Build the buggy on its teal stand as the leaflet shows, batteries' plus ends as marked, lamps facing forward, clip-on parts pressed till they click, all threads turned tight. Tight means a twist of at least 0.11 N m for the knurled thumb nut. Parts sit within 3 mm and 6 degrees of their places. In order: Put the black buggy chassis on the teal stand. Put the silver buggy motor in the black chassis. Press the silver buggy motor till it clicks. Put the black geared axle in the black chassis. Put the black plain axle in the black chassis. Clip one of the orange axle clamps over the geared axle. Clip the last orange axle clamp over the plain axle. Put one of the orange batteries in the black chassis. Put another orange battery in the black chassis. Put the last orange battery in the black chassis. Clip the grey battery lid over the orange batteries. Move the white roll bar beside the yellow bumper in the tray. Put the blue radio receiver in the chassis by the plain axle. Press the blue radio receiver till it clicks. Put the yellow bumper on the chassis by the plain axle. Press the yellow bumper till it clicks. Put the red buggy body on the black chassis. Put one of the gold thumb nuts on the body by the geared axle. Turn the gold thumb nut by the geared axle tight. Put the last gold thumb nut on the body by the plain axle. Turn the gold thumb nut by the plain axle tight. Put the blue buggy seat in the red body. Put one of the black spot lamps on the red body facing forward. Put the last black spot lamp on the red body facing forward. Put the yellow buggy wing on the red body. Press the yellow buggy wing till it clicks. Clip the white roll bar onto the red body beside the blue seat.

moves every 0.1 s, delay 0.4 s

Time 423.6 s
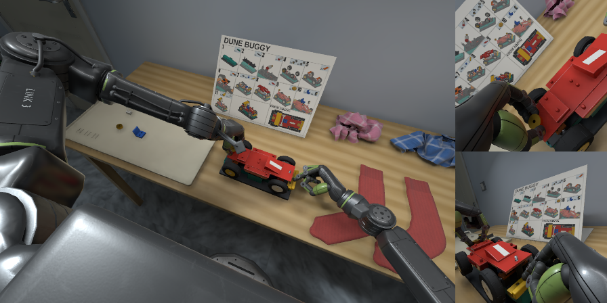C555 R555639322420553528508463593000t521544580i518541622m506543575r490540566l478539560e606609215 L504631345499600500435499424014t521469624i524437624m505442623r490459557l478459552e419549329 E522555

L501499499500460500500
Ri500496498 L501499499500457500500t500499500i500501500e533510511
L501499499500457501500
Ri501495498 L500499499501457501500t501497500
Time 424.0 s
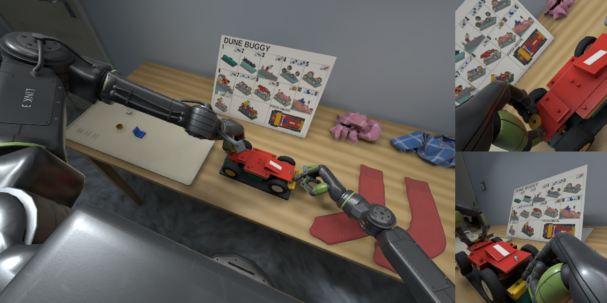C555 R555640322420553528508463593000t521544580i518541621m506543575r490540566l478539560e606609215 L505632345499600499451499413020t521473624i523435624m505439623r491460558l478460553e422551330 E522555

L500499499501456501500t501497499e537515505
L500499499500457501500
L500499499500471500500t501497499
L500500499500488500500
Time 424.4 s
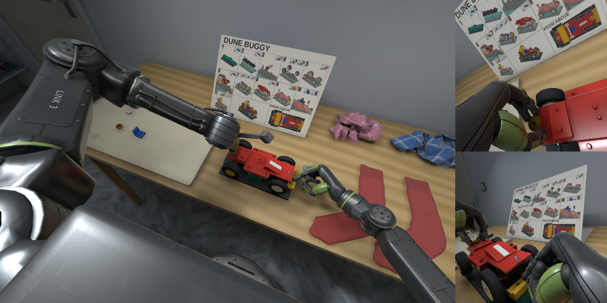C555 R555639322419552527508463593000t521544580i518542622m506543575r490540566l478539560e606609215 L504631345500600499512499401021t521473624i523436624m505439623r491460558l478460553e436556334 E522555

Lt502497499
hold
Lt496500500i500500501m501499502r499500507l501501506
Ri500496498 L500499501t495502501i500501501m501500502r499500508l501501507
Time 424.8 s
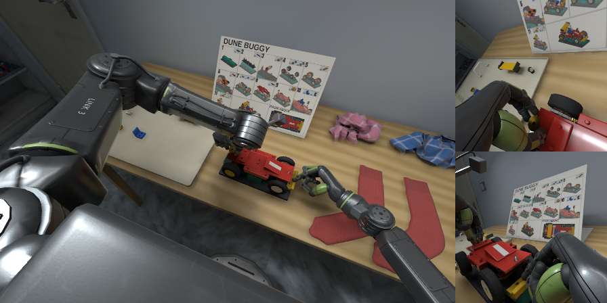C555 R555640322419552528508463593000t521544580i519541622m506543575r490540566l478539560e605610215 L504632344500600499551499414020t520473624i523436624m505439623r491460558l478460553e444561334 E522555

L499499501500501500500i500502501m501500502
Lt498498500i500499500m500499500
L499500499500503500500t500487497i499503498m500503498r500500499l500500499
L501500499500520500500t501478494i499507497m500507496r500500497l500500497e489491500
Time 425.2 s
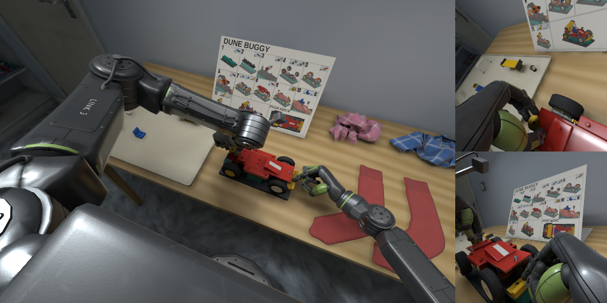C555 R555640322419552528508463593000t521544580i518541622m506543575r490540566l478539560e606609215 L504632344500600499551499414022t517475624i523436625m506438625r490460565l479461558e445561334 E522555

Ri500497498 L501500500500540500500t502476492i499510497m500509496l501500497
L500500501501552500500t501478493i499509498m499508497r500500497e460482495
L500500501501556500500r500500497l501499497
L502500501500557500500t495479493e455484488
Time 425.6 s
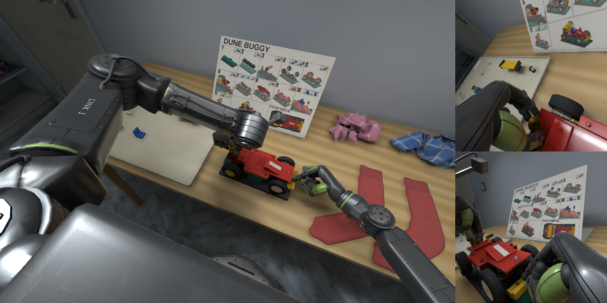C555 R555640322419552528508463593000t521544580i518541622m506543575r490540566l478539560e605609215 L504632344500600499540499409018t516471624i523438624m506440624r490460565l479461558e443560334 E522555

Ri500496498 L501500500500555500500t492480493i499509497r500500497
Ri500495498 L500500500501538499500t489481493r500499497l500500498
Ri501495498 L499500501501517499500
Lt486483493r500499497l500500498
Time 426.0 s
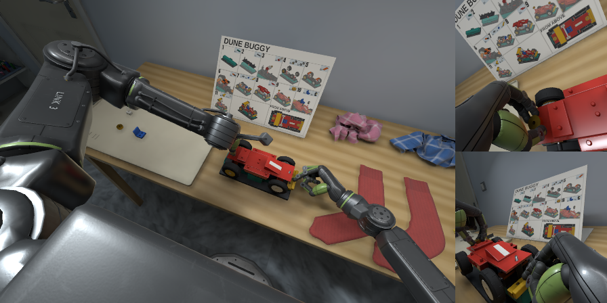C555 R555640322419552528508463593000t521544580i518542622m506543575r490540566l478539560e606610215 L505632345499600499464499407013t524469623i523439624m505442623r490460561l479460555e426553331 E522555

Lt485483493m501506497l500499498
Lt487485495i499507498m501506498l500499499
L499499501500499500500t494494498i500503499m500502499r500500501e502497501
L499499501500497500500t501500500i500499500m500499500l500501501
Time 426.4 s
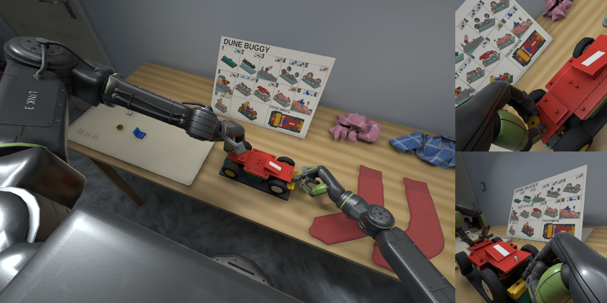C555 R555641322419552528508463593000t521544580i518541622m506543575r490540566l478539560e605610215 L505632345499600500435500424011t525467623i523440624m505442623r490459558l479460553e419551329 E522555

L499500501500496501500t500502500i500497500m499497500
L500500500500496501500t500504500i500495500m500495500
Ri500496498 L500496500500500500500t494507500i500492500m500490501r500500502l501501503
L500491500500505500500t490508501i500491501m501492502r500500504
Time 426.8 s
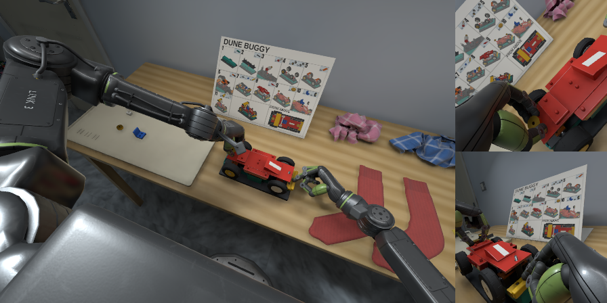C555 R555641322419552528508463593000t521544580i519541622m506543575r490540566l478539560e605610215 L505633345500600500437500422014t527469623i524439624m505441623r490459558l478460552e420551329 E522555

L500484499500505500500t487507501i500494501m501494502r500501503l500500503
Ri500497498 L501479498t491503501i500498501m501497501r500500502l500499504
L501483499t497500500r500500502
Li500501500r500500502l500500503
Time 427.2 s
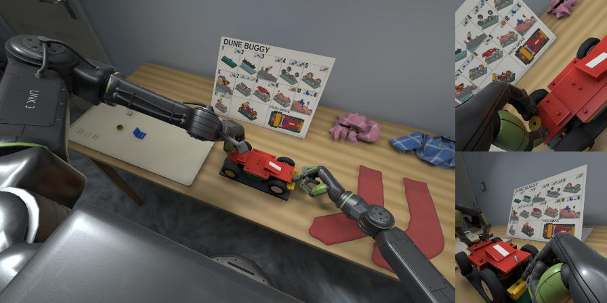C555 R555641322419552528508463593000t521544580i518541621m506543575r490540566l478539560e605610215 L505631345499600500437499423028t522475623i524431625m505433624r490459560l479461554e419550328 E522555

Lr500500502
Lt501499500r500500502
Ri500496498 Lr500500502
hold
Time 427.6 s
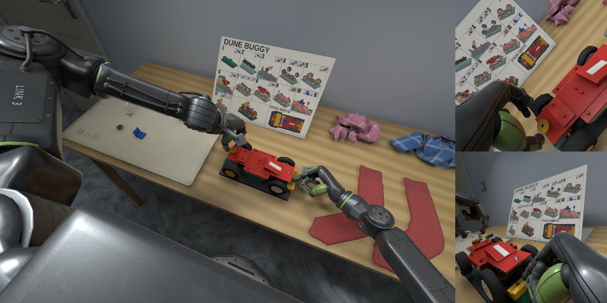C555 R555641322419552528508463593000t521544580i518541621m506543575r490540566l478539560e605610215 L505625345499600500435499424033t514478624i524429625m506430625r490459563l479460558e418546328 E522555

Ri501495498
L501499498
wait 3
L488497504500497500500
Ri500496498 L474495509500493500500e480495489
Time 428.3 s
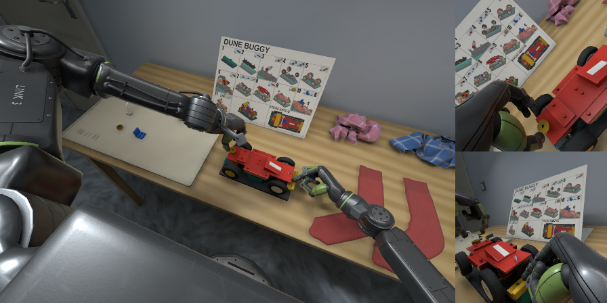C555 R555641322419552528508463593000t521544580i519541621m506543575r490540566l478539560e605610215 L505625345499600500435499424032t515477624i524430625m506430625r490460565l478461559e418546328 E522555

L461498513500489500500
L454502516500487500500
Ri500496498 L450504518500486500500
Ri500497498 L450504518500486500500
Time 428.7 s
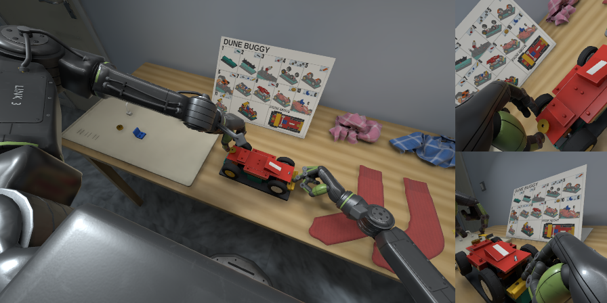C555 R555641322419552528508463593000t521544580i519541622m506543575r490540566l478539560e605610215 L501625346499600500438499422032t515477624i524430625m506430625r490460565l478461559e413546325 E522555

L450504518500486501500
L451504518500486501500
L451504518501486501500
L451505518501486500500
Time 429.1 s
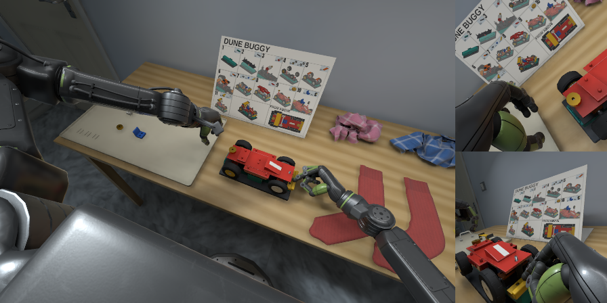C555 R555640322420553528508463593000t521544580i518541621m506543575r490540566l478539560e606610215 L479625355500600499456499410032t515477624i524430625m506430625r490460565l478461559e399547315 E522555

Ri500496498 L450505518500485500500
L450505518500485501500
Ri501495498 L451504518500486501500
L451504518500486500500
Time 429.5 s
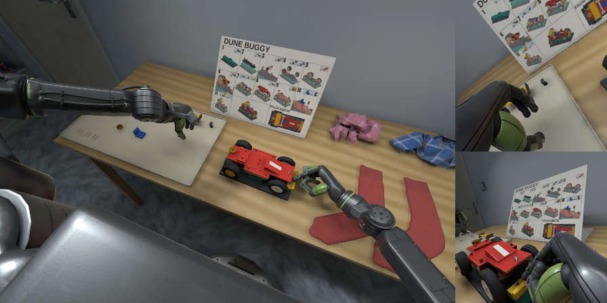C555 R555640322420553528508463593000t521544580i518541621m506543575r490540566l478539560e606610215 L458628363500600500476500403032t515477624i524430625m506430625r490460565l478461559e389550305 E522555

L450505518500486500500
L450505518501486501500
L450505518501485501500
L451505518501485500500
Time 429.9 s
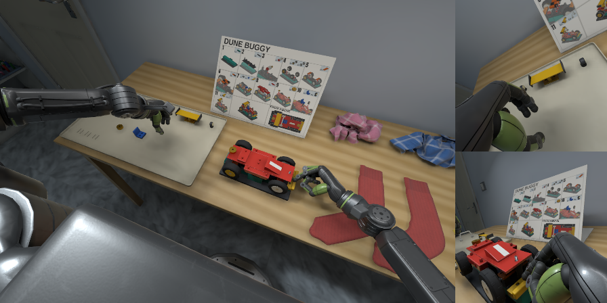C555 R555640322420553528508463593000t521544580i519541622m506543575r490540566l478539560e606610215 L436630371500600499497499400032t515477624i524430625m506430625r490460565l478461559e384552297 E522555

Ri500496498 L451506518500486500500
L451505518500486501500
L453505517500486501500
L458505516501488501500
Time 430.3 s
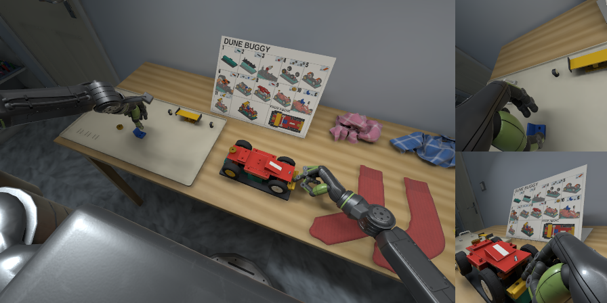C555 R555640322420553528508463593000t521544580i519541622m506543575r490540566l478539560e606610215 L417633378500600499516499401032t515477624i524430625m506430625r490460565l478461559e383552295 E522555

Ri500497498 L468508512501491501500
L480510507501494501500
L492506503
L498501500500499500500
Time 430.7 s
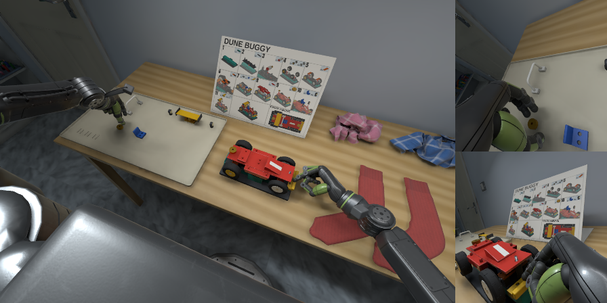C555 R555640322420553528508463593000t521544580i518541622m506543575r490540566l478539560e606610215 L396636386500600499536499407032t515477624i524430625m506430625r490460566l478461559e385553298 E522555

hold
hold
Ri500496498
hold
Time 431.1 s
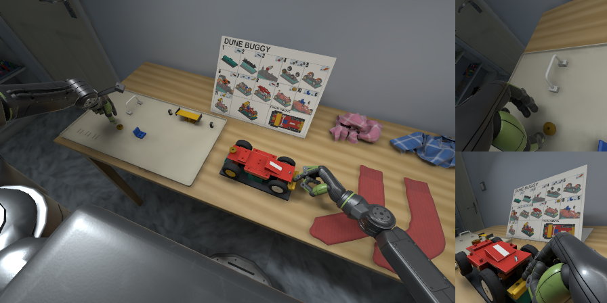C555 R555640322420553528508463593000t521544580i518541621m506543575r490540566l478539560e606610215 L388640389500600500543500410032t515477624i524430625m506430625r490460566l478461559e386554300 E522555

Ri501495498
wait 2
L501506499
L502514499
L502519499
L501518500
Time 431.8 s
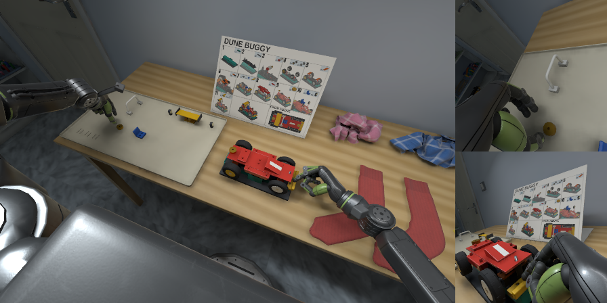C555 R555640322420553528508463593000t521544580i519541622m506543575r490540566l478539560e606610215 L388640389500600500543500410032t515477624i524430625m506430625r490460566l478461559e386554300 E522555

Ri500496498 L501514499
L501509499500501500500
L500507499
Ri500497498 L500506498
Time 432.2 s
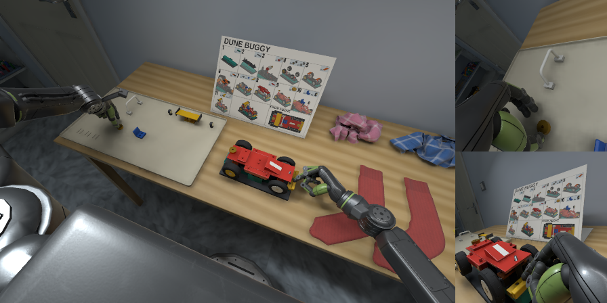C555 R555640322420553528508463593000t521544580i519541622m506543575r490540566l478539560e606610215 L389648389500600500543500410032t515477624i524430625m506430625r490460566l478461559e389556304 E522555

L501503499
hold
hold
Lt500496500i500505500m501505500
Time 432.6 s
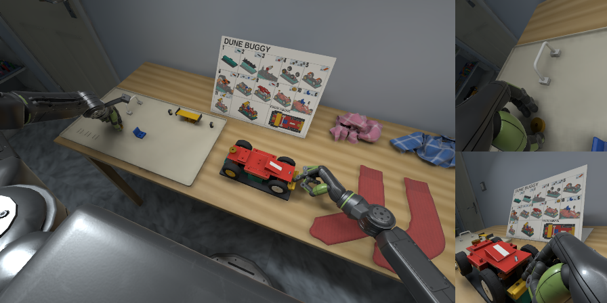C555 R555640322420553528508463593000t521544580i518541621m506543575r490540566l478539560e606610215 L389651389500600499542499409032t515477624i524430625m506430625r490460566l478461559e390558305 E522555

hold
Ri500496498 Lt500496500i500505500m500505500
Lt500496500i500505500m500505500
Ri501495498 Li500505500m500505500
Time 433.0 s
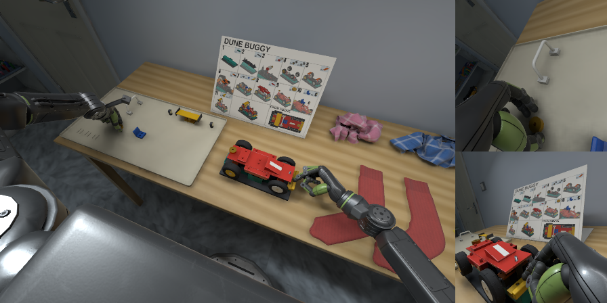C555 R555640322420553528508463593000t521544580i518541621m506543575r490540566l478539560e606610215 L389652389500600500542500409031t515476624i524431625m506431625r490460566l478461559e390558306 E522555

Lt500497500i500505500m500505500
Lt499500500i500501500m500501500
Lt500494499i499502499m500502499
Lt501488497i499504498m500504498r500500497l501500498
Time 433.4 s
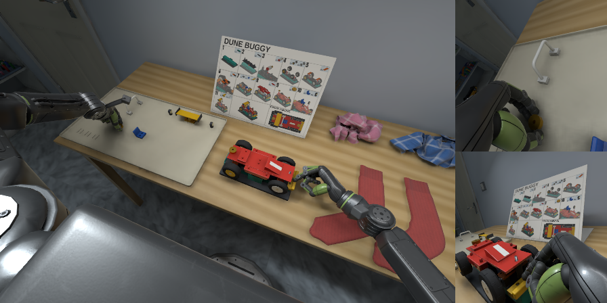C555 R555640322420553528508463593000t521544580i518541621m506543575r490540566l478539560e606610215 L389652389500600500542500409020t515472624i524437626m506437625r490460566l478461559e390558306 E522555

Lt502484496i499507498m499506497
Ri500496498 Lt502486496i499507498l501499497
L501496499t501486496i499508498m499507497r500500497
L501492499t501489497m500505498l500500498
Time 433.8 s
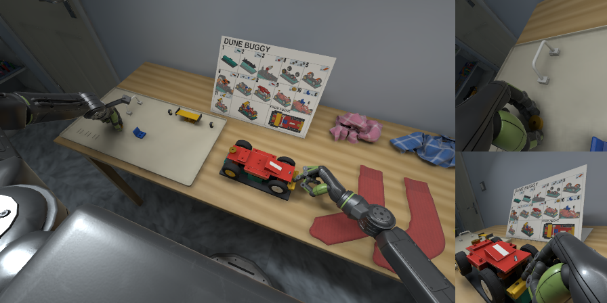C555 R555640322420553528508463593000t521544580i519541622m506543575r490540566l478539560e606610215 L389652389500600500542500409018t515471624i524438625m507438625r490460564l479461558e390558305 E522555

Ri500497498 L501487499t500491498i499507498m500504499r500500497l500500498
L501483499r500500497l500500498
L501478499l500499498
L501476499r499499497l500499498
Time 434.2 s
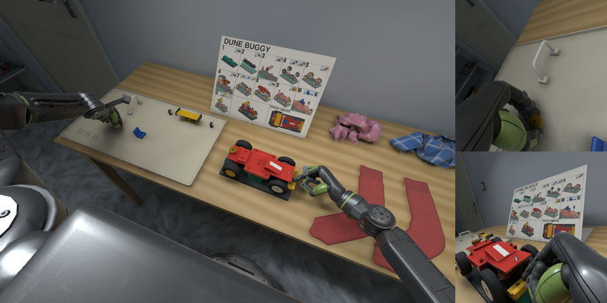C555 R555640322420553528508463593000t521544580i518541622m506543575r490540566l478539560e606610215 L389651389500600499542499409017t515470624i524438626m506439625r491460561l479460556e390557305 E522555

L501484499
hold
L501498499r500499499l500499498
Ri500496498
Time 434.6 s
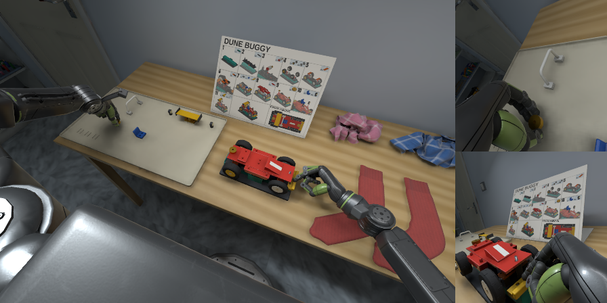C555 R555640322419553528508463593000t521544580i518541621m506543575r490540566l478539560e606610215 L389642389500600500542500409017t515471624i524438625m506439625r490459558l479459553e387555301 E522555

Ri501495498 L503498498
L515496494500498500500r500498499
L529492488500497500500
L542490483500496500500
L549490480500496500500
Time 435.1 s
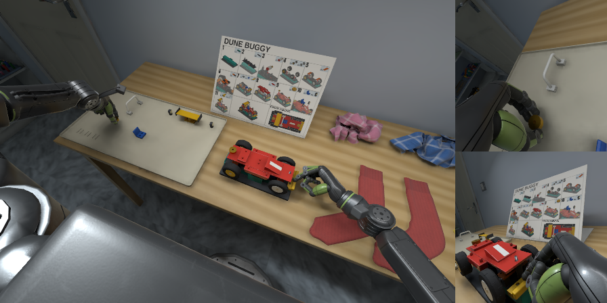C555 R555640322419553528508463593000t521544580i518541621m506543575r490540566l478539560e606610215 L389641389500600500542500409017t515471624i524438625m506439625r490458556l478458551e387555301 E522555

Ri500496498 L552491479500495500500t501488497i499507498m500505498
L552491479500495500500t501486496i499508498m500506498e506497510
Ri500496498 L552492480500495500500e509497514
L553491480500496500500e513498518
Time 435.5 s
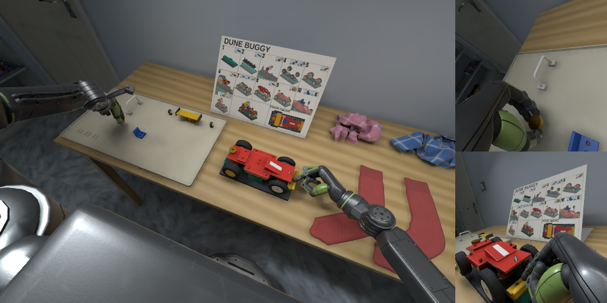C555 R556640322420553528508463593000t521544580i519541622m506543575r490540566l478539560e606610215 L402638384500600500546500411017t515471624i524438625m506439625r490457556l478458551e385554299 E522555

Ri500497498 L552492479499496500500i498508497
L552491479499495500500
L552493479499495500500
L553493479500495500500e529500528
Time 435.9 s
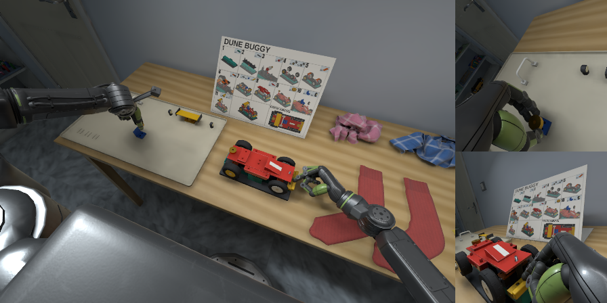C555 R555640322419552528508463593000t521544580i518541622m506543575r490540566l478539560e606609215 L427634374500600500553500415017t515470624i524438626m506439625r490457556l478458551e389553305 E522555

L552493479500495500500e534499529
L552492479499496500500t501490497i499506498m500503498
Ri500496498 L552492479499496500500t501489497i499507498m500504498
L552493479500495500500t501487497m500505498
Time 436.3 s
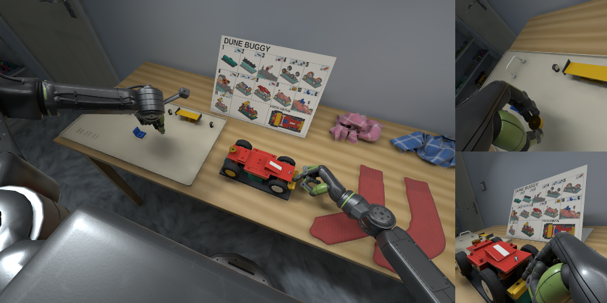C555 R555640322420553528508463593000t521544580i518541621m506543575r490540566l478539560e606609215 L449631365500600500559500419017t515470624i523438625m506439625r490457556l478458551e399553315 E522555

L552493479500495500500t501486496i499508498e548503523
Ri501495498 L553493479500495500500e549503520
L552493479500495500500t501488497e550505516
L552493478499495500500t501486496i499509497m500506497e552506512
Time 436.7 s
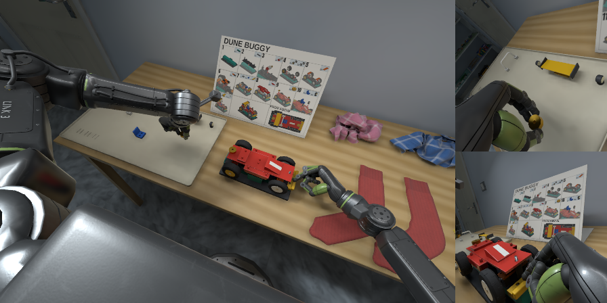C555 R555640322419552528508463593000t521544580i518541621m506543575r490540566l478539560e606609215 L468629357500600500564500423017t515471624i523438625m506439625r490457556l478458551e416555327 E522555

L552493478499496499500e556500508
L553493479500496499500e561487505
Ri500496498 L552494479500496500500e562482501
L551495479500495500500e561485496
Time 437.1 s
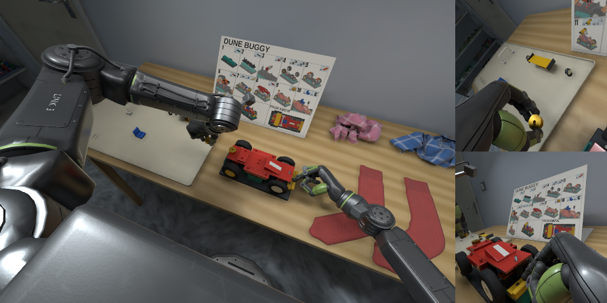C555 R555640322419552528508463593000t521544580i519540621m506543575r490540566l478539560e606609215 L490626348500600500570500428017t515470624i524438626m506439625r490457556l478458551e438557334 E522555

Ri500497498 L551494479500495500500e557492491
L552495479500495500500e555500486
L551497479500496499500e551506483
L550497480500496499500e547512480
